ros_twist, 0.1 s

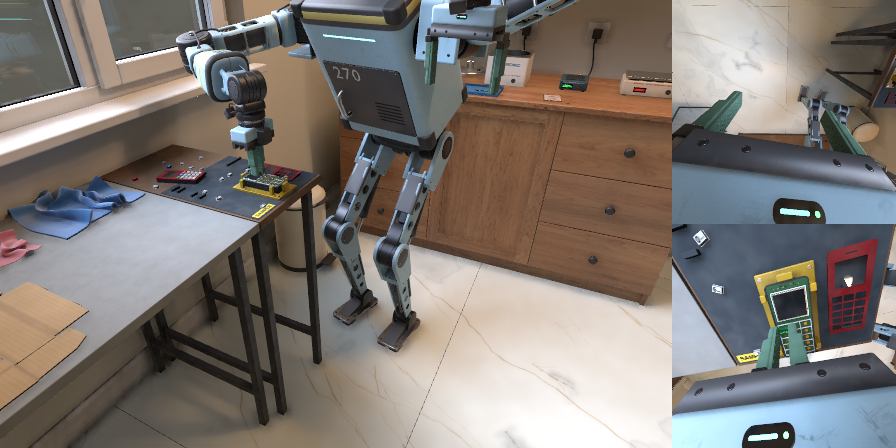R 453 -73 824, 0 0 -100, -98 -22 0, 13. L 366 416 1093, 0 0 -100, 0 -100 0, 110. Base. Camera 1106 766 1288, -64 -56 -52, -65 76 -3

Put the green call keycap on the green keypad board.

right_twist: {linear: {x: 0.005, y: 0.008, z: -0.017}, angular: {x: 0.00, y: 0.00, z: 0.00}}
right_gripper: {position: 0.011}
left_twist: {linear: {x: 0.000, y: 0.000, z: 0.000}, angular: {x: 0.00, y: 0.00, z: 0.00}}
left_gripper: {position: 0.110}
cmd_vel: {linear: {x: 0.000, y: 0.000}, angular: {z: 0.00}}
